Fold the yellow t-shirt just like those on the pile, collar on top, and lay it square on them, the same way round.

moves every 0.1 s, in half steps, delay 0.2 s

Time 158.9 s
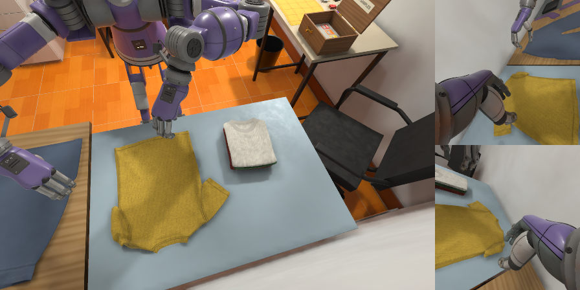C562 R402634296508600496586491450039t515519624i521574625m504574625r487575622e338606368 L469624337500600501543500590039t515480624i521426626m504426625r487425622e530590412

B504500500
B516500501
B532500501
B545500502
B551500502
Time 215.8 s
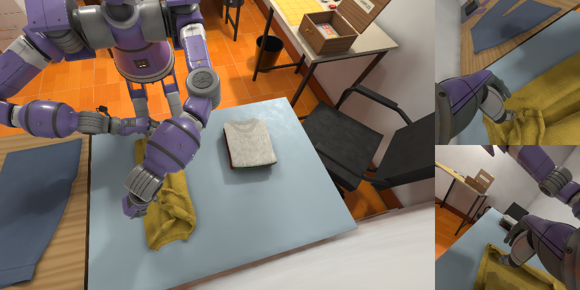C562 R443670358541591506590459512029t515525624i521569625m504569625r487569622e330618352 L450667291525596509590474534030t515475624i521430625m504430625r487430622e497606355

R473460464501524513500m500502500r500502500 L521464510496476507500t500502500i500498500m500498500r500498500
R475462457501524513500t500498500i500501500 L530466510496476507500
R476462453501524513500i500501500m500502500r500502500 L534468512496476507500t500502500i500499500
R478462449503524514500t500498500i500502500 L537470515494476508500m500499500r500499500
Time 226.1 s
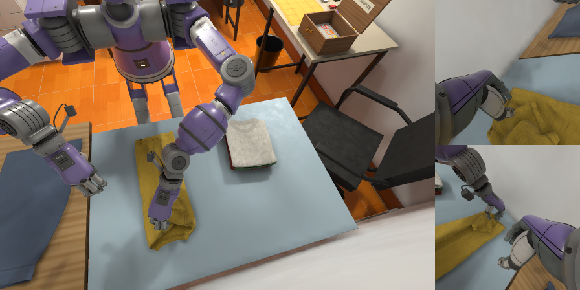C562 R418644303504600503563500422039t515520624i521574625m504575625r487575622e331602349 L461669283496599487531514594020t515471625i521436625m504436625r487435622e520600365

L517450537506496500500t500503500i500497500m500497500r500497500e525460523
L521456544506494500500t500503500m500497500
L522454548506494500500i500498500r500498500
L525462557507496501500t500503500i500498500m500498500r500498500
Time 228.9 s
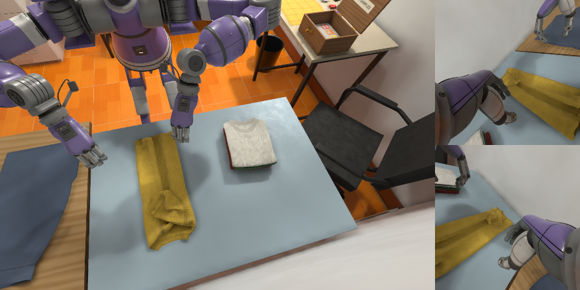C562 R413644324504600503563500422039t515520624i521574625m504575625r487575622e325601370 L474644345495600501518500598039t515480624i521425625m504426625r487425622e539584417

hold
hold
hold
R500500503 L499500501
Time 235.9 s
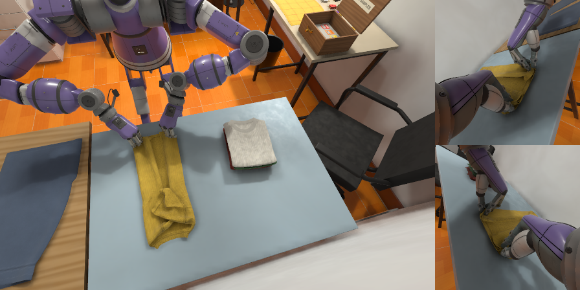C562 R425683357510599494581488442000t515538625i522554627m504552626r487547622e326622373 L456683367495599488535513593000t515462626i521447626m503451627r487453621e536612410

R506456486508500506500 L504456484508500500500e500454494
R506454483507500504500 L504456482508500500500
R507458482507500504500 L506456480508500500500
R507458479507500504500 L506458480508498500500
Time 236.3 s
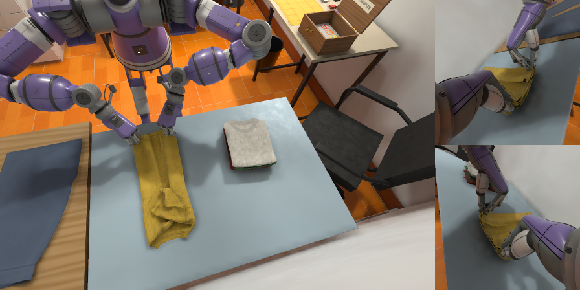C562 R426674354507600499581494441000t515538625i522554627m504552626r487547622e328616369 L456674364495600495535507593000t515462626i521447626m503451627r487453621e537603409

R507460476506502503500 L506462477508496500500
R507462476506502503500 L507462473506496500500
R509460472506502503500 L509460472506498500500e494458497
R509462472504502504500 L509462472506498500500
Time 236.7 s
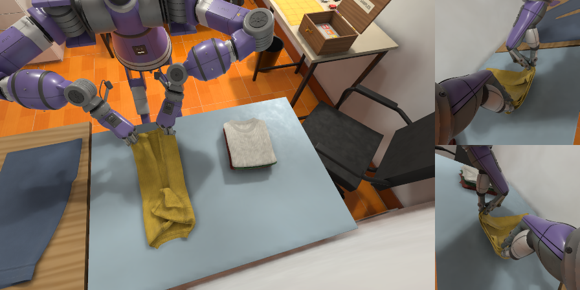C562 R427665349505600503580498441000t515538625i522554627m504552626r487547622e330610366 L458665359495600500533502594000t515462626i521447626m503451627r487453621e536595408

R509466469504502504500 L509466469506496500500
R510468468506502503500e517474486 L510468468506496500500
R509468466504504501500 L510468468506496500500
R510472468504504501500 L509470469504496501500
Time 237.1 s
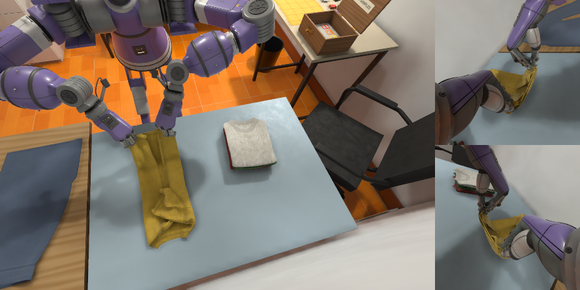C562 R429657343502600507580503439000t515538625i522554627m504552626r487547622e334605363 L460657353495600505530497595000t515462626i521448626m503451627r487453621e534587407

R510474465504504501500 L509472466504496501500
R510474465501504501500m500496498 L510474465503496500500
R512474463501504501500 L512476463503496500500
R512476461503504500500 L513476462504496501500
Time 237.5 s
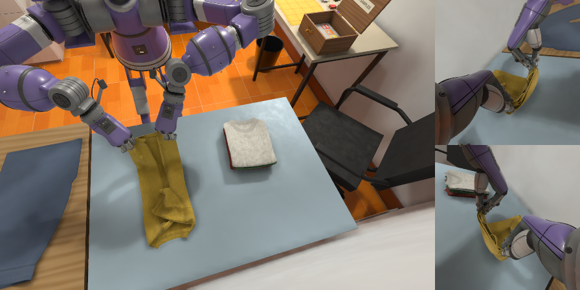C562 R432651336501599510578505437000t515539625i522553627m504551626r487547622e338602361 L462651345494600508528495596000t515462626i521448626m503451627r487453621e533583406

R512478458504506501500 L513478459504496501500e489484491
R512480461 L512480461501496501500
R510484468503504500500 L509484466501496501500
R507490476 L507490476
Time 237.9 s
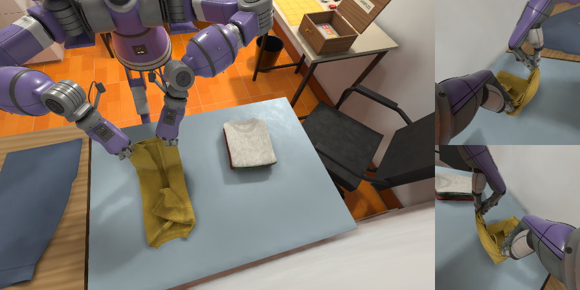C562 R434646327501599513575508435000t515540625i522553627m504550626r487547622e343600358 L464646337492599510525492597000t515462626i521448626m503451627r487453621e530581404

R503494486 L504496487
L501498496500498500500
hold
hold
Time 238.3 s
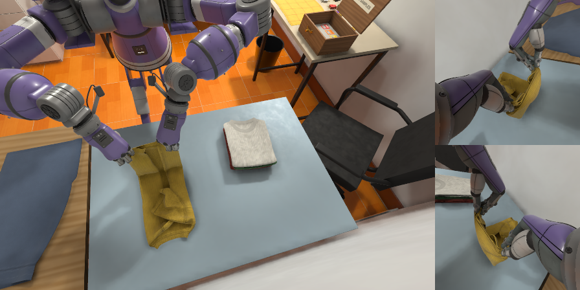C562 R435645324501599514575508434000t515540625i522553627m504550626r487547622e345600357 L465645334492599510523492597000t515462626i521448626m503451627r487453621e529581403

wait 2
B503500500
B514500500
B529501499
R501506493501500501500 B542502499
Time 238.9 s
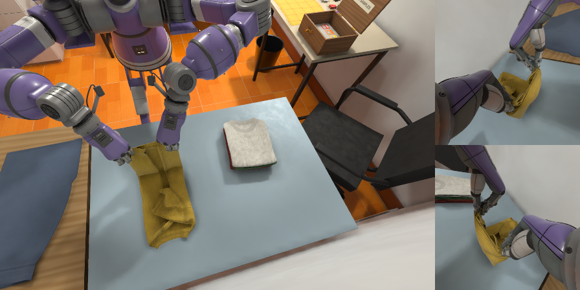C562 R435645323501599513575508434000t515540625i522553627m504550626r487547622e345600355 L465645333492599510523492597000t515462626i521448626m503451627r487453621e530581401

R503506492 L504506490503500500500 B547502499
B543501500
B529501500
B511500500
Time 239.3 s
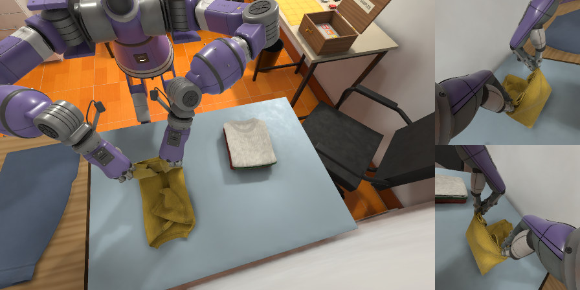C562 R440645306500599514574509434000t515540625i522553627m504550626r487547622e351600337 L471645315492599511523491597000t515462626i521448626m503451627r487453621e535581383

hold
hold
hold
hold
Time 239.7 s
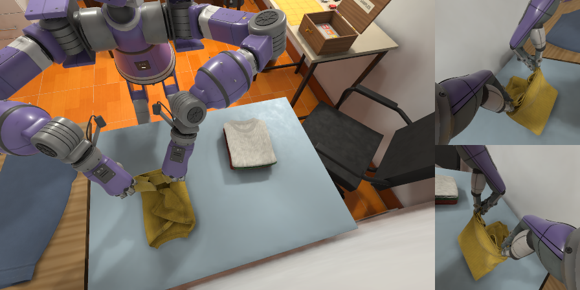C562 R441645302500599513574509434000t515540625i522553627m504550626r487547622e351600334 L472645311492599511523491597000t515462626i521448626m503451627r487453621e535581380

hold
hold
hold
hold
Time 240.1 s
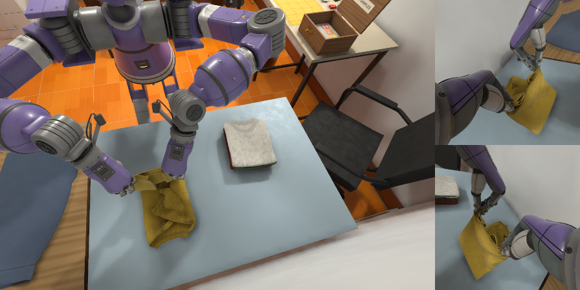C562 R441645301500599514574509434000t515540625i522553627m504550626r487547622e351600334 L472645311492599511523491597000t515462626i521448626m503451627r487453621e535581380

hold
hold
hold
R503502492 L503502492
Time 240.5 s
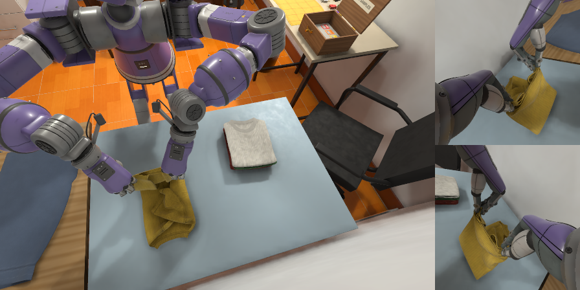C562 R441645301500599514574509434000t515540625i522553627m504550626r487547622e351600334 L472645311492599511523491597000t515462626i521448626m503451627r487453621e535581380

R506504480501500501500 L504504482
R509508472501502501500 L509508472503500500500
R510510465501502501500 L512512463504500499500
R512512461501502501500 L512514461504498499500
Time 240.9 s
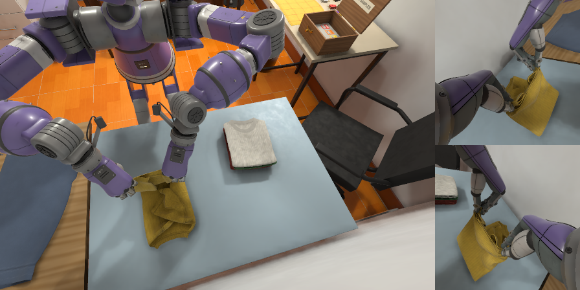C562 R442646298500599514574510433000t515540625i522553627m504550626r487547622e354600333 L473646308492599512523491597000t515462626i521448626m503451627r487453621e534582379

R512514461503502503500 L512514463
R512516463 L512514466503500500500
R513516465500502503500 L512516463503500500500
R513518465500504503500 L510518465501498499500
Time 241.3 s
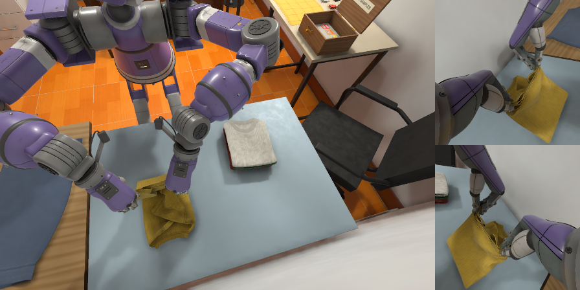C562 R445649290498599516573512433000t515540625i522553627m504550626r487547622e360602331 L475649300492599514522488597000t515462626i521448626m503451627r487453621e531585374

R509518466501504501500 L510518468501498499500e482510481
R510520468501502501500 L510520468503498500500e480510480
R510522468501502501500 L512522469
R510526468501502501500 L512526469501498501500
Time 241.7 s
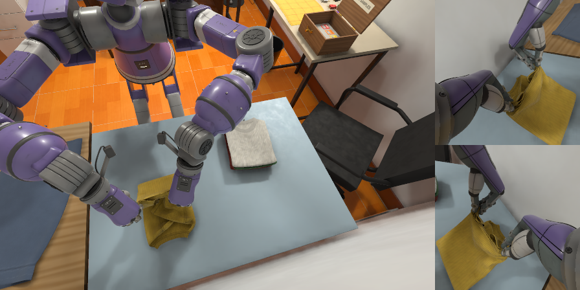C562 R447653282497598518571514431000t515540625i522553627m504550626r487547622e367604329 L478653292492598516521485597000t515462626i521448626m503451627r487453621e527588370

R509528469 L510528470
R509528469501502501500 L507530470503498500500
R507528470 L509530472
R509530472500502500500 L510530473501498499500
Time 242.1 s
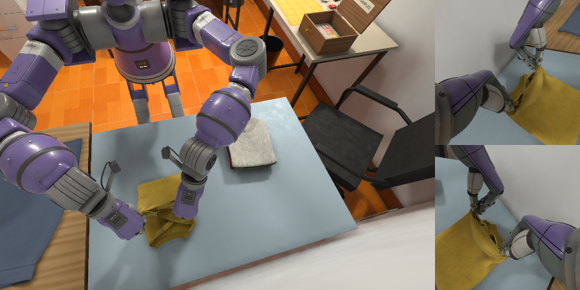C562 R449659275496598519570516431000t515540625i522553627m504550626r487547622e374607328 L480659286492598518520484597000t515462626i521448626m503451627r487453621e523593366

R509532475501504499500 L509532475501496501500
R507532476503504500500 L507534476501496501500
R506532477 L509532477
R507536479500504503500 L509534480501496499500
